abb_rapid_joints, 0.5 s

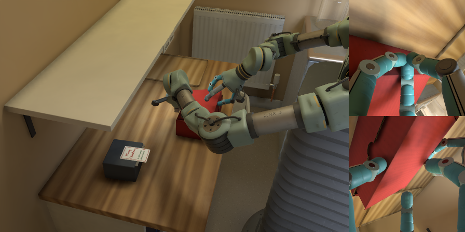R joints 58 17 -75 120 70 -124 116, 498 4 137, 60 13 -79, 77 17 61, 58, tips 0 -38 147, 31 18 146, -31 18 146. L joints 61 23 -67 72 96 -69 -133, 630 34 77, 23 -54 -81, 94 -9 33, 0, tips 0 7 146, 6 -5 147, -7 -3 146. Torso joints 469. Base. Camera 151 979 886, 36 -68 -64, -88 -47 1
T_ROB_R: MoveAbsJ [57.6,17.1,-74.7,120.3,69.7,-124.4,115.8], vmax, fine, tool0;
T_ROB_R: g_MoveTo 57.5;
T_ROB_R: Set_thumb [0.0,-38.4,147.2];
T_ROB_R: Set_index [31.0,18.0,146.3];
T_ROB_R: Set_middle [-31.2,18.0,146.4];
T_ROB_L: MoveAbsJ [61.4,22.9,-67.1,72.0,96.2,-69.0,-132.8], vmax, fine, tool0;
T_ROB_L: g_MoveTo 0.0;
T_ROB_L: Set_thumb [0.0,7.4,146.1];
T_ROB_L: Set_index [5.9,-4.8,146.7];
T_ROB_L: Set_middle [-7.0,-3.2,145.9];
Set_torso [468.7];
Set_base [0.0,0.0,0.0];

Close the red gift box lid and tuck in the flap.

T_ROB_R: MoveAbsJ [64.5,16.3,-73.5,118.4,76.9,-125.4,117.0], vmax, fine, tool0;
T_ROB_R: g_MoveTo 55.1;
T_ROB_R: Set_thumb [0.0,-33.8,145.7];
T_ROB_R: Set_index [31.2,17.6,146.2];
T_ROB_R: Set_middle [-31.3,18.2,146.3];
T_ROB_L: MoveAbsJ [61.3,22.8,-67.1,72.0,96.2,-68.9,-132.9], vmax, fine, tool0;
T_ROB_L: Set_thumb [0.0,3.7,144.2];
T_ROB_L: Set_index [1.4,-2.4,144.3];
T_ROB_L: Set_middle [-2.9,-3.7,144.4];
Set_base [0.2,-0.1,0.0];
